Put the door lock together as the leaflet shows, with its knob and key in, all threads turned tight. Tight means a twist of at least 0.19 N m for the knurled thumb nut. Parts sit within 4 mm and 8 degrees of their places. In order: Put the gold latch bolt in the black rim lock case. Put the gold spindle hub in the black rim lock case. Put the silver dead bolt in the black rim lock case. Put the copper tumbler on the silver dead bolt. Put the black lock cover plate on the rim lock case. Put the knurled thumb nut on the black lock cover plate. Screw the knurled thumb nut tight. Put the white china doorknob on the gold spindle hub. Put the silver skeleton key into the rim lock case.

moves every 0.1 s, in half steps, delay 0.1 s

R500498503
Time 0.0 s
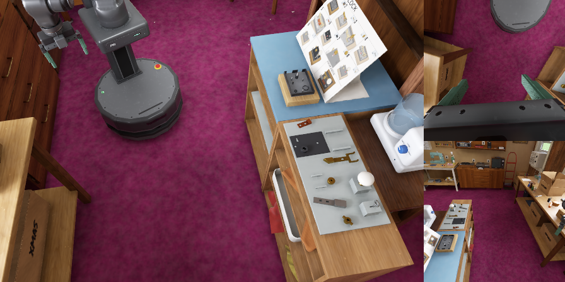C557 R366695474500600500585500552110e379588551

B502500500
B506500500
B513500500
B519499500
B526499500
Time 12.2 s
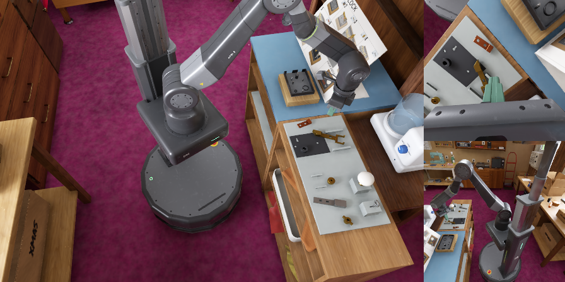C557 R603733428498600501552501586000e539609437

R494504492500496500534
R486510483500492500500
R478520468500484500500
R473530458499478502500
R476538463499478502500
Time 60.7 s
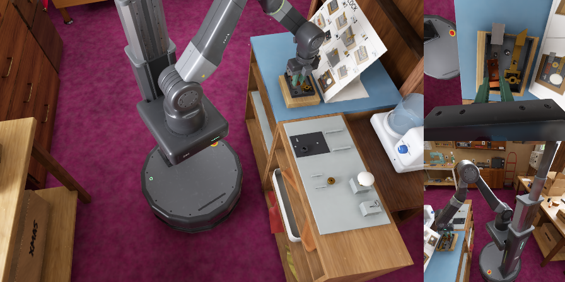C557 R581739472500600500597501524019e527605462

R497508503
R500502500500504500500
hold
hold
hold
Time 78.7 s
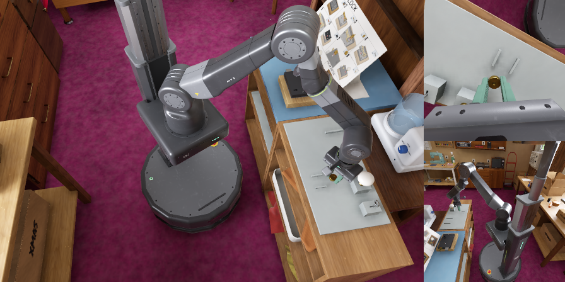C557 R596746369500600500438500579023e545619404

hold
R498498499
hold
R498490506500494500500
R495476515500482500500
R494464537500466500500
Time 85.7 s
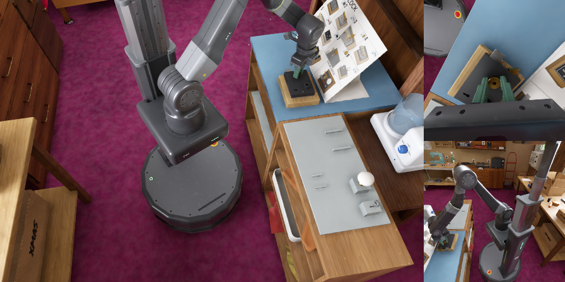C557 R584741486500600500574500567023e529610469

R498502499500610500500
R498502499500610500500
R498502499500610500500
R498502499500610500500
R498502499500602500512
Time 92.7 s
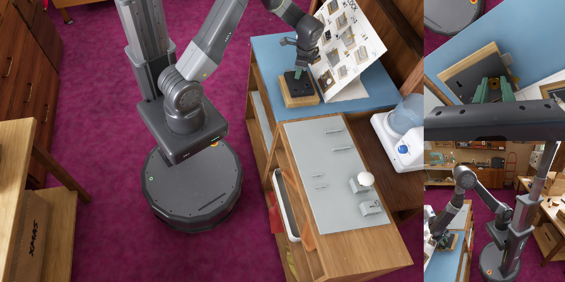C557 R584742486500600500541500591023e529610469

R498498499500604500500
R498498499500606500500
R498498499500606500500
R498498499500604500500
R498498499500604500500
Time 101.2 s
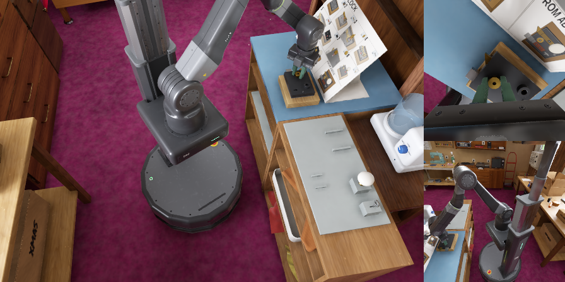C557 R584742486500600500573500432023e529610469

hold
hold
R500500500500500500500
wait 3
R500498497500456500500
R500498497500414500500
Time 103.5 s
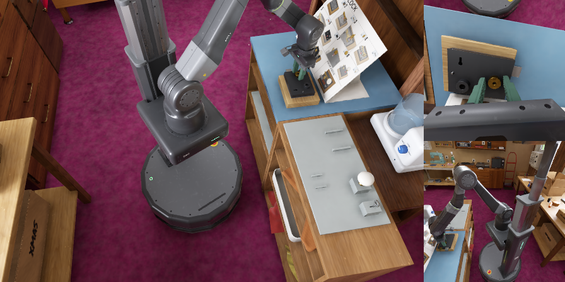C557 R584741486500600500455500589035e529610469

R500500500500396500500
R501498498500396500500
R500498497500396500500
R498498499500396500500
R498498499500398500500
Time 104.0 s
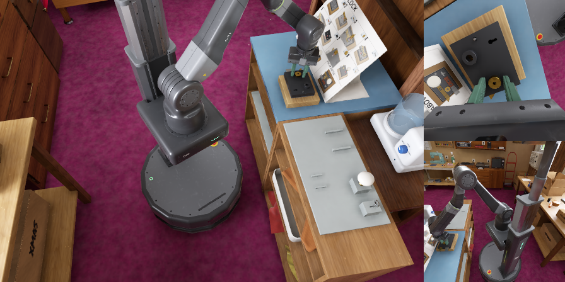C557 R584741486500600500401500512035e529610469

R498500499500398500500
R498500499500396500500
R498498499500396500500
R498498499500396500500
R498498499500396500500
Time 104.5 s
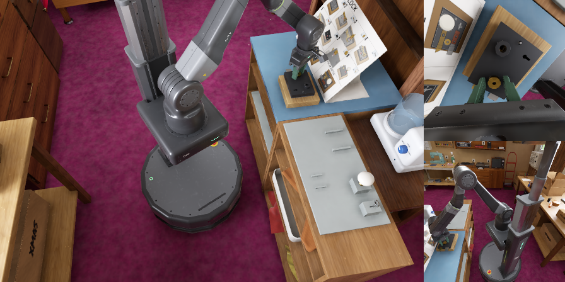C557 R584741486500600500434500425035e529610469

R500500500500402500482
R501500498503436500500
R500498497503472500500
R498498499500492500500
R498498499
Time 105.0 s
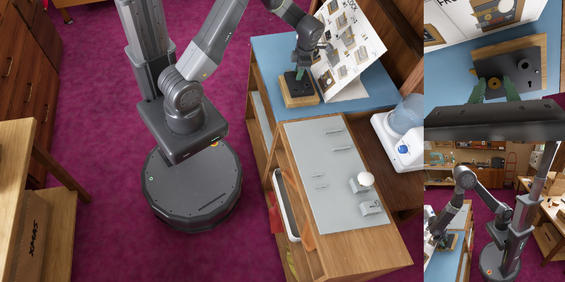C557 R584741486500600501496501400027e529610469

hold
hold
R498500499500500500493
R498500499500500500504
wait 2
R498500499500544500500
R498500499500588500500
R498498499500604500500
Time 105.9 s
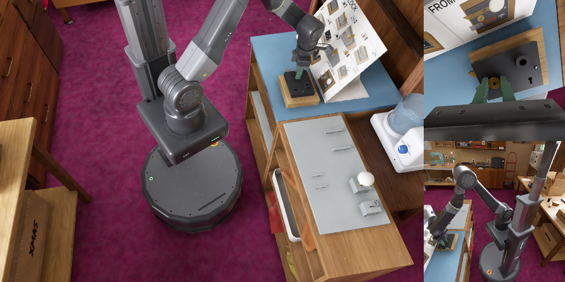C557 R584741486500600500475500403023e529610469

R498498499500604500500
R498498499500604500500
R498498499500604500500
R498498499500604500500
R498498499500604500500
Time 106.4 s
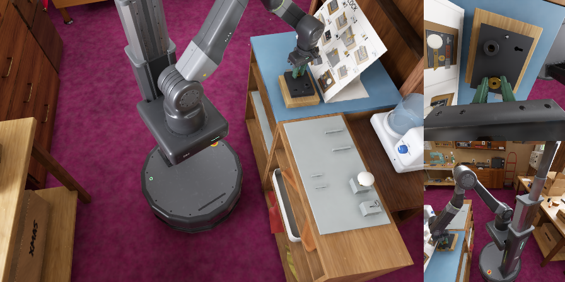C557 R584741486500600500406500466023e529610469

R498498499500604500500
R498498499500604500500
R500498500500604500500
R500498500500604500500
R500498500500604500500
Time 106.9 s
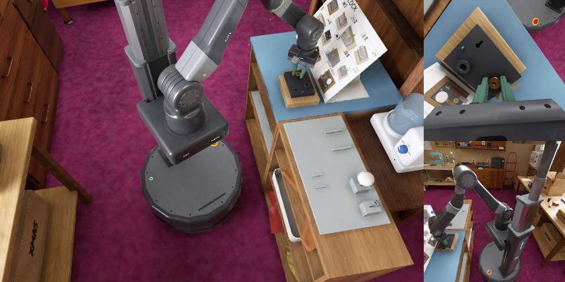C557 R584742486500600500419500559023e529610469

R500498500500604500500
R500498500500604500500
R498498499500604500500
R498498499500604500500
R500498497500604500500
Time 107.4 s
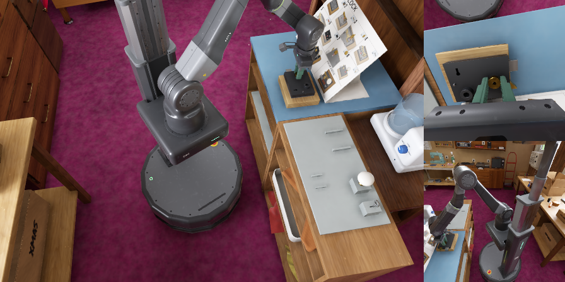C557 R584742486500600500504500600023e529610469

R500498497500604500500
R500498497500604500500
R498498499500604500500
R498498499500604500500
R498498499500604500500
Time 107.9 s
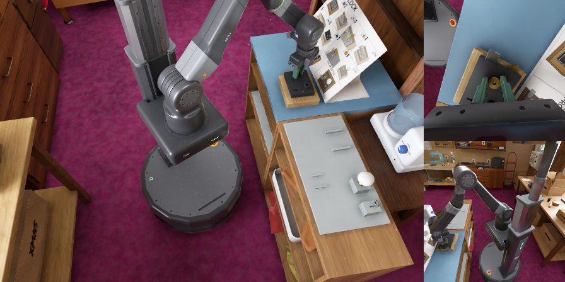C557 R584742486500600500585500553023e529610469

R498498499500604500500
R500498497500604500500
R500498497500604500500
R498498499500604500500
R498498499500598500512
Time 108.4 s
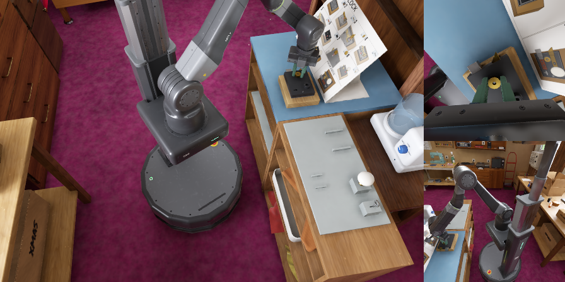C557 R584742486500600500591500459023e529610469

R498498499500564500500
R498498499500528500500
hold
hold
hold
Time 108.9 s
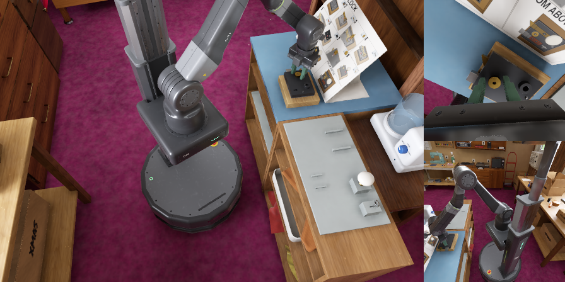C557 R584741486500600500568500427035e529610469

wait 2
R500498497500456500500
R500498497500414500500
R498498499500398500500
R498498499500396500500
R498500499500396500500
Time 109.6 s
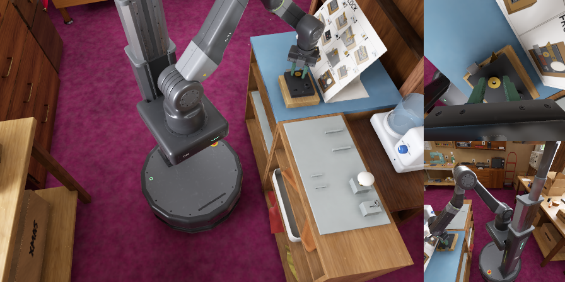C557 R584741486500600500595500470035e529610469

R498500499500396500500
R498498499500396500500
R498498499500396500500
R498500499500396500500
R498500499500396500500
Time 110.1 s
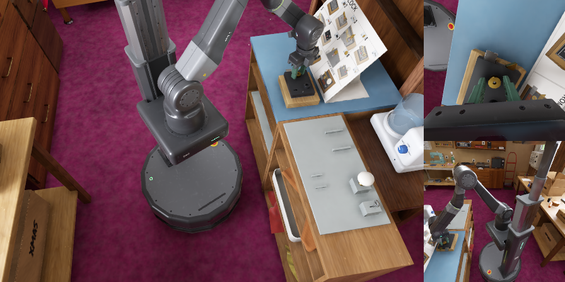C557 R584741486500600500578500562035e529610469

R500498497500396500500
R500498497500396500500
R498498499499396502500
R498500499499396502500
R500500500500396500500
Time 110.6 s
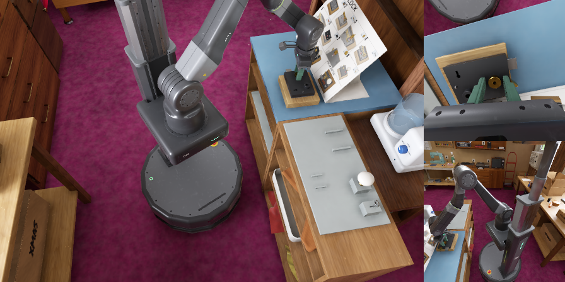C557 R584741486500600500492500600035e529610469

R500498500500398500500
R498498499500398500500
R498498499500396500500
R500500497500396500500
R498500499500396500500
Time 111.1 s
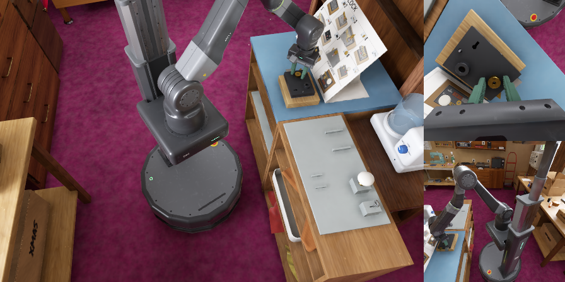C557 R584741486500600500413500550035e529610469

R498498499500396500500
R498498499500396500500
R500498497500396500500
R498500499500402500482
R498500499500436500500
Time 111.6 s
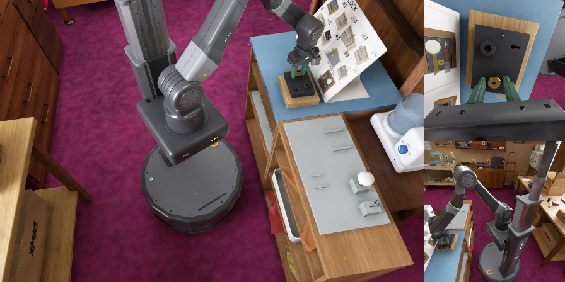C557 R584741486500600500410500456035e529610469

R498498499500474500500
R501498498500494500500
hold
hold
R498498499500500500493
R498498499500500500504
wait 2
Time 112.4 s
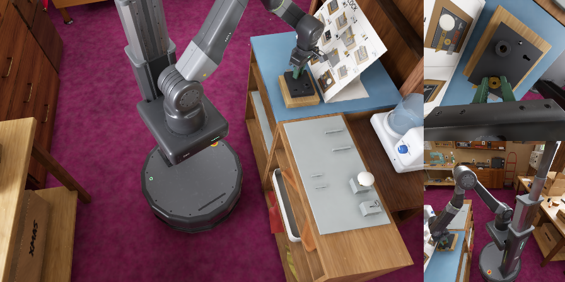C557 R584742486500600500427500432023e529610469

R500498497500542500500
R500498497500584500500
R500498497501600498500
R498498499501602498500
R498498499500602500500
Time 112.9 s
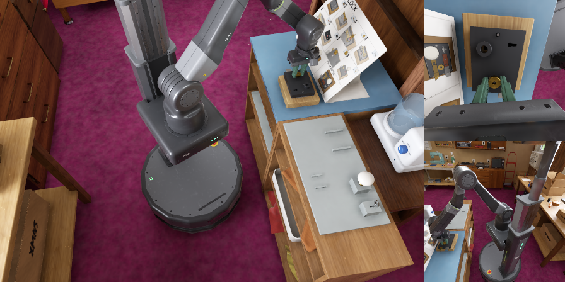C557 R584742486500600500401500484023e529610469

R498498499500602500500
R498498499500602500500
R498498499500602500500
R498498499500602500500
R498498499500602500500
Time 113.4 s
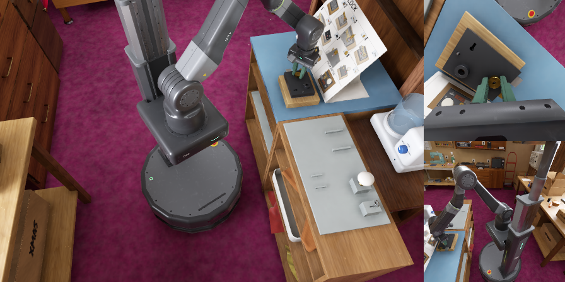C557 R584742486500600500430500571023e529610469

R498498499500602500500
R498498499500602500500
R498498499500600500500
R498498499500600500500
R498498499500602500500
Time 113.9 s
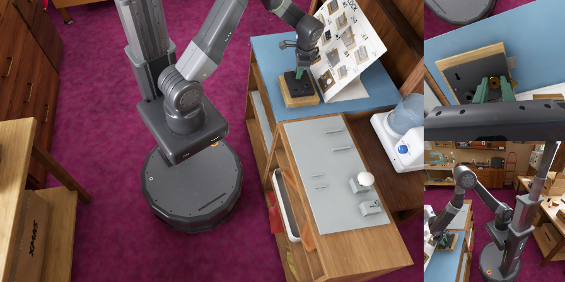C557 R584742486500600500517500598023e529610469

R498498499500602500500
R498498499500602500500
R498498499500602500500
R498498499500602500500
R498498499500604500500
